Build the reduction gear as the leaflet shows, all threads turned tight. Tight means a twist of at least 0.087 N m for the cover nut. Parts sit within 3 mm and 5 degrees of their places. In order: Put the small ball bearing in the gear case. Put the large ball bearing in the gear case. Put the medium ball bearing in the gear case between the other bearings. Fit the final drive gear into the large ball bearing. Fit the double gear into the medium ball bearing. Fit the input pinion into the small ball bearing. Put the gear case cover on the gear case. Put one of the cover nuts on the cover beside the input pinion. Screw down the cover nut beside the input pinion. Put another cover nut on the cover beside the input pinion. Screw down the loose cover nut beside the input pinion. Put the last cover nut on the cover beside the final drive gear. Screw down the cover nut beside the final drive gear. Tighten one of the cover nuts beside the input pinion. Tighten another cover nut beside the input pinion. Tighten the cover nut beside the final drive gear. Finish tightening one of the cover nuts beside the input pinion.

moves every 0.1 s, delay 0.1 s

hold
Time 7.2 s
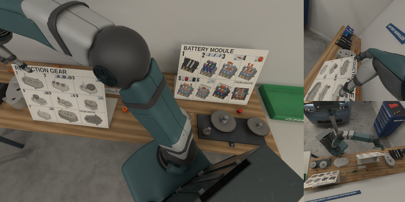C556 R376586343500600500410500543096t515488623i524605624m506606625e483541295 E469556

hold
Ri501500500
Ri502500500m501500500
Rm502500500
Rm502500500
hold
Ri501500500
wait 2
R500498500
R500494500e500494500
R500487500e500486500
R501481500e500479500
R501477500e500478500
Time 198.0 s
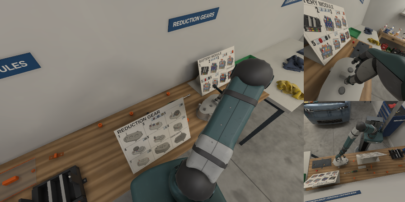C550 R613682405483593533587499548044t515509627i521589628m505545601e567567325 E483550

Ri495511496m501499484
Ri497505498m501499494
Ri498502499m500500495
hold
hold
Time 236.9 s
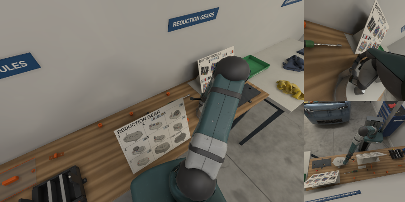C550 R585697405501600502542498591000t515535607i521554609m507543571e557570334 E483550

Rt503500499i499501499
Rt502499499i498504499
Rt502498499i499505499
Rt499498500i501504500
Rt495499500i505501500
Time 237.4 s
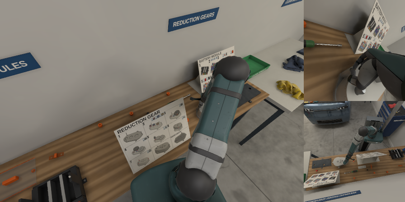C550 R585698404501600502542498591002t518534606i518557608m507543571e557570334 E483550

Rt491501501i508498501
Rt490502500i507497500
Rt495503500i504496500
Rt500505499i499494499
Rt505507499i496492498
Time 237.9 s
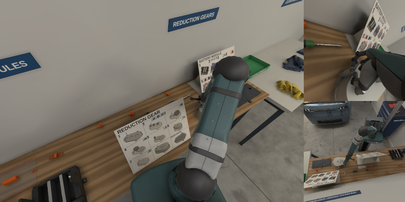C550 R585698405501600502542498591001t508534606i527556608m507543571e557570334 E483550

Rt505508498i495492497
Rt505505499i496495498
Rt506504498
Ri497495496
Rt507504497
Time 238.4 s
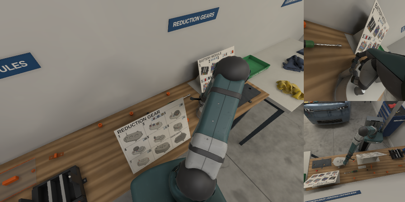C550 R585697405501600502542497591000t510537607i524554609m507543571e557570334 E483550

Rt507505497i498495496
Rt507505497i497494496
hold
Rt505506497
Rt504506497i500494497
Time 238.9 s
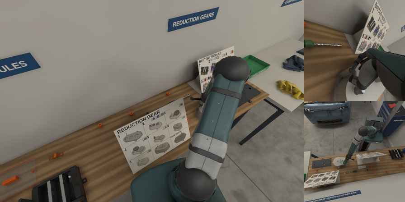C550 R585697405501600502542498591000t516535607i520554609m507543571e557570334 E483550

Rt503499499i500502499
Rt502498499i499505499
Ri501505499
Rt496498500i503503500
Rt492500500i507499500
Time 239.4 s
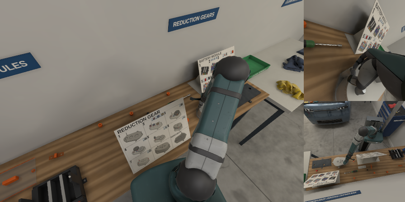C550 R585698404501600502542498591003t518534606i518558608m507543571e557570334 E483550

Rt490501500i508497500
Rt493502500i505496500
Rt498504500i501495500
Rt503506499i497493498
Rt506508498i496492497
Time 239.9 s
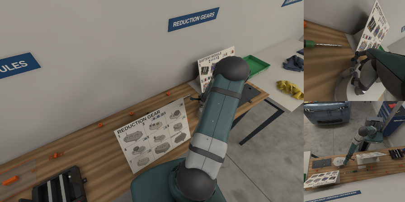C550 R585698405501600502542498591000t508535606i527555608m507543571e557570334 E483550

Rt506505499i496494498
hold
Rt506504498i496495497
Rt506505497
Rt506505497i496495496
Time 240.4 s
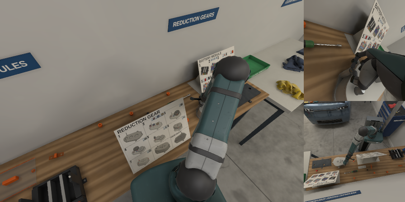C550 R585697405501600502542497591000t512536607i524553609m507543571e557570334 E483550

Rt506505497
Ri497495496
Rt506506497
hold
Rt503500499i499501499
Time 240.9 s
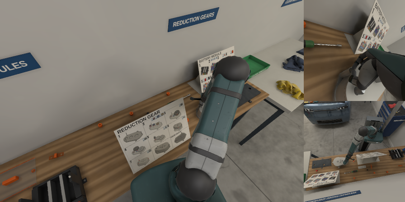C550 R585697405501600502542498591000t516535607i520554609m507543571e557570334 E483550

Rt502498499i499504500
Ri499505500
Rt498498499i502504500
Rt494499500i506501500
Rt490501500i508498500
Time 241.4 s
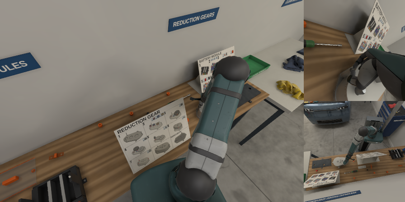C550 R585698404501600502542498591003t518533606i519559608m507543571e557570334 E483550

Rt491502501i507497500
Rt496503500i503495499
Rt501506499i498493498
Rt505508498i495492497
Rt506506499i496493498
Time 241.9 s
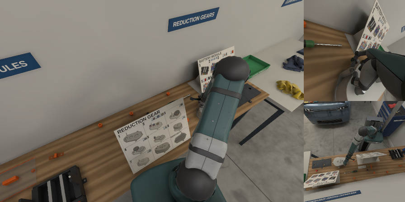C550 R585698405501600502542498591000t509536606i527554607m507543571e557570334 E483550

hold
Rt506504498i497495497
Ri496495496
Rt507504497
Rt507505497i496495496
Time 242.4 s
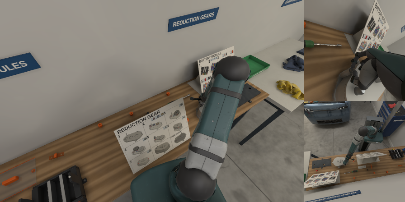C550 R585697405501600502542497591000t511536607i525553609m507543571e557570334 E483550

Rt507506497
hold
Rt505506497i499495497
Rt502500499i498500499
Rt502499499i498503499
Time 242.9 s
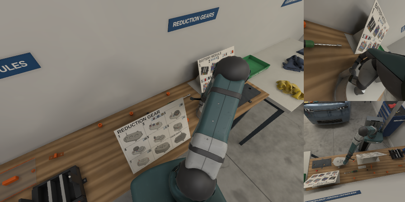C550 R585697405501600502542498591000t516535607i520554609m507543571e557570334 E483550

Rt502498499i499505500
Rt500498499i501504500
Rt496499500i505502500
Rt492500500i508499500
Rt490502501i507497500
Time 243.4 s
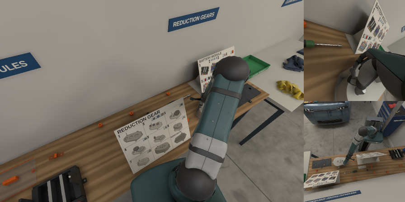C550 R585698405501600502542498591004t517533606i520559608m507543571e557570334 E483550

Rt493502500i504496500
Rt499504500i500494499
Rt504507499i496492498
Rt506508498i495492497
Rt505505499
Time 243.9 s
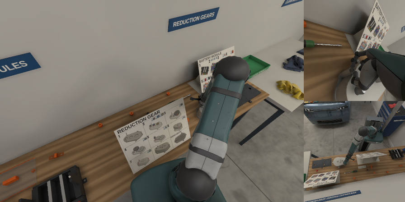C550 R585697405501600502542498591000t510537606i526553608m507543571e557570334 E483550

Rt506504498i497495497
hold
Rt507504497i497495496
hold
Rt507505497i497495496
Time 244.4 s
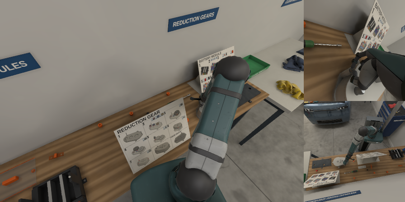C550 R585697405501600502542498591000t512536607i524554609m507543571e557570334 E483550

R499501500i497494496
Rt505506497
Ri499494497
Rt502499499i499502499
Rt502498499i499505500
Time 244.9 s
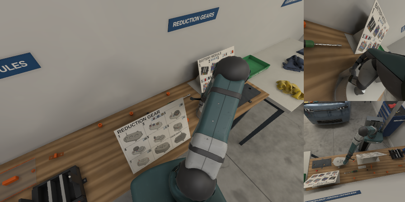C550 R585697405501600502542498591000t516535607i519554609m507543571e557570334 E483550

Ri500505500
Rt498498500i503504500
Rt493500500i506500500
Rt490501500i508497500
Rt492502500i506496500
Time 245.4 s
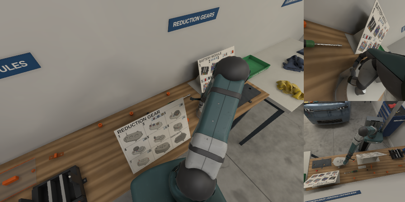C550 R585698405501600502542498591004t516533606i521559608m507543571e557570334 E483550

Rt497503500i502495499
Rt503506499i498493498
Rt505508498i495492497
Rt506506499
hold
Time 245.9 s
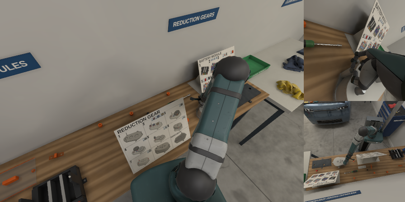C550 R585698405501600502542498591000t510537606i526553608m507543571e557570334 E483550

Rt506505498
hold
Rt506505497i497495497
Ri496495496
Rt506506496
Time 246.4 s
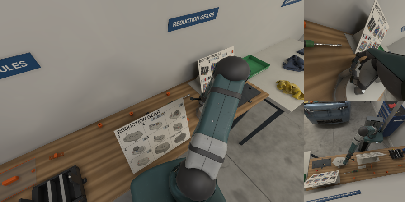C550 R585697405501600502542498591000t513536607i524554609m507543571e557570334 E483550

hold
Rt505506496i499494497
Rt503500500i499501500
Rt503499499i499504500
Rt502498499i500505500
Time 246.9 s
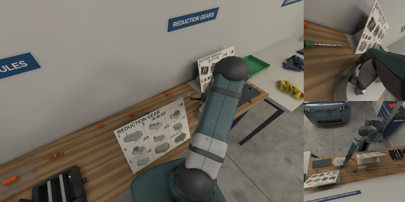C550 R585697405501600502542498591000t517534607i519554608m507543571e557570334 E483550

Rt499498499i502504500
Rt494499500i505501500
Rt491501501i508498500
Rt491502501i507497500
Rt495503500i504496500
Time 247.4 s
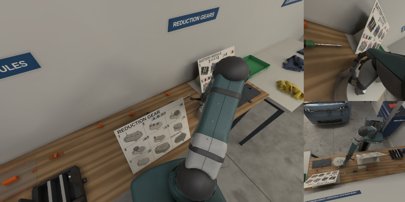C550 R585698405501600502542498591003t514533606i524558608m507543571e557570334 E483550

Rt500505499i499494499
Rt504507498i495492497
Rt505507498i495492497
Rt505504499
Rt506504498i497495497
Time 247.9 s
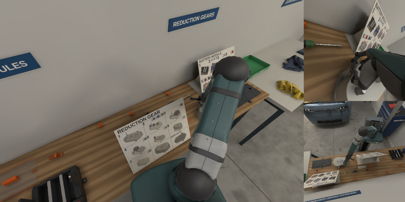C550 R585697405501600502542498591000t510537607i525553609m507543571e557570334 E483550

hold
Rt506505497i496495496
Rt506505497
Rt506506497i497495496
Rt506506496i498495496
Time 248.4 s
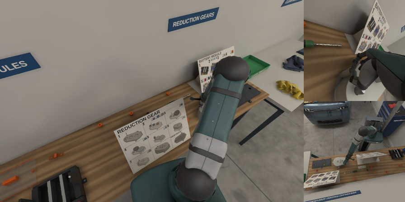C550 R585697405501600502542498591000t514535607i522554609m507543571e557570334 E483550

hold
hold
R500501500t502499499i499502499
Rt502498499i499505500
Rt500498499i500505500
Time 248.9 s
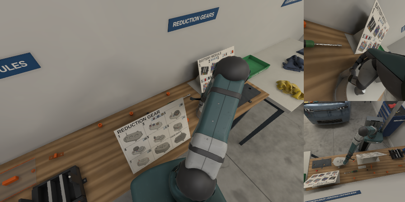C550 R585698405501600502542498591000t517534606i519555608m507543571e557570334 E483550

Rt496498500i503503500
Rt492500500i507499500
Rt490501501i508497500
Rt493502500i505496500
Rt498504500i501495499
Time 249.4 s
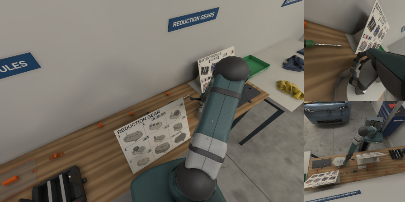C550 R585698405501600502542498591003t511533606i525558608m507543571e557570334 E483550

Rt503507499i497493498
Rt506508498i496492497
Rt506505499
hold
Rt506504498i496495497
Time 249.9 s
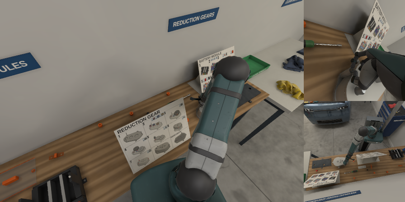C550 R585697405501600502542498591000t510537607i526552608m507543571e557570334 E483550

Ri495495497
Rt507504497
Rt507505497
Ri498495496
Rt505506497
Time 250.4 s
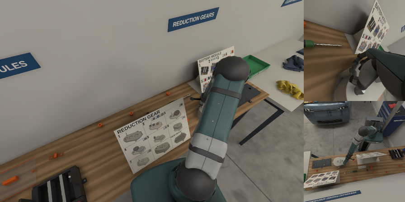C550 R585697405501600502542498591000t515535607i522554609m507543571e557570334 E483550

hold
Rt502499499i498501499
Rt502498499i498504500
R500501500t502497499i499505500
Rt498498500i502504500
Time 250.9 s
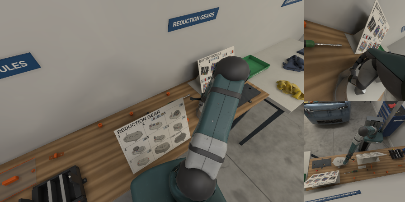C550 R585698405501600502542498591000t518534606i519556608m507543571e557570334 E483550

Rt494500500i506501500
Rt491501500i509497500
Rt491502500
Rt496503500i503495499
Rt501506499i498494498
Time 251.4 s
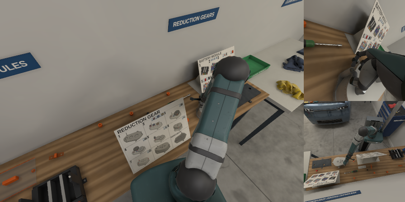C550 R585698404501600502542498591002t510534606i527557608m507543571e557570334 E483550

Rt505508498i495492497
Rt506506499
hold
Rt506504498
Rt506504498i496494497
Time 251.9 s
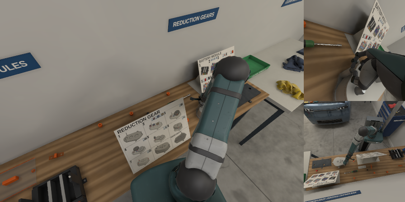C550 R585698405501600502542498591000t511537607i525553609m507543571e557570334 E483550

Rt507504497
Ri496495496
Rt506506497i497494496
Rt505506497
Rt505506497
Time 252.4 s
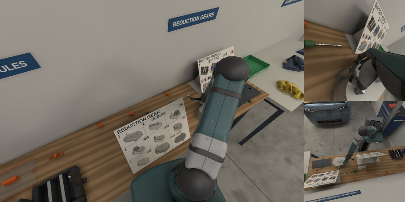C550 R585698405501600502542498591000t515535607i520554609m507543571e557570334 E483550

Rt503500499i500500499
Rt503499499i500503500
Rt502498499i499505500
R500501500t500498499i501505500
Rt495499500i504502500
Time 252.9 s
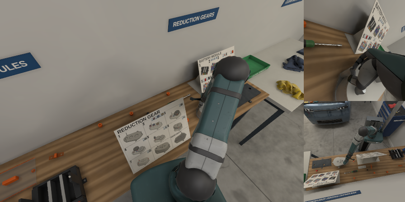C550 R585698404501600502542498591001t519534606i519557608m507543571e557570334 E483550

Rt492500501i508499500
Rt490502501i508497500
Rt494503500i505496500
Rt499505499i500494499
Rt504507498i496492497
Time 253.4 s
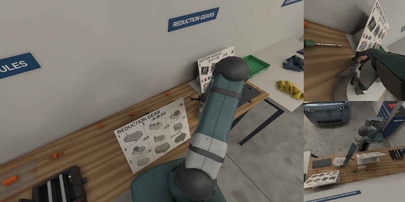C550 R585698404501600502542498591001t509534607i527557608m507543571e557570334 E483550

Rt506508498i495492497
Rt505504499
Rt506504498
hold
Rt506504497i496495496
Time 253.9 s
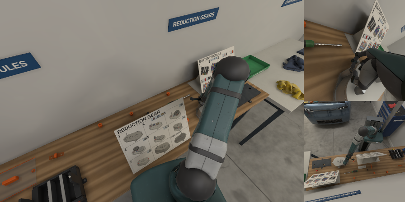C550 R585698405501600502542497591000t511537607i525553609m507543571e557570334 E483550

Rt506505497
Rt507505497i496495496
Ri497495497
hold
Rt504506497
